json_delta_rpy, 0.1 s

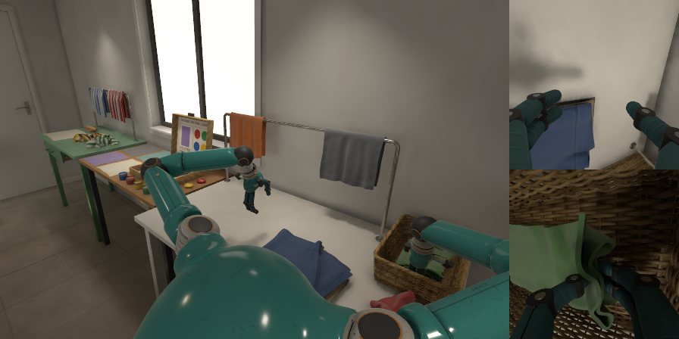R 632 -206 45, 39 0 -92, -92 0 -39, 3, tips 0 -9 145, 12 11 148, -12 12 148. L 482 343 182, 42 1 -91, 91 0 42, 79, tips 0 49 145, 12 -48 146, -12 -48 146. Base. Camera -268 -280 695, 70 61 -36, 66 -75 0

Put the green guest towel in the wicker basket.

{"right": {"grip": 0.00, "thumb": {"thumb_x": 0.0, "thumb_y": -9.1, "thumb_z": 6.3}, "index": {"index_x": 0.0, "index_y": 8.0, "index_z": 4.0}, "middle": {"middle_x": 0.0, "middle_y": 7.7, "middle_z": 4.3}}, "left": {"grip": 0.64}}
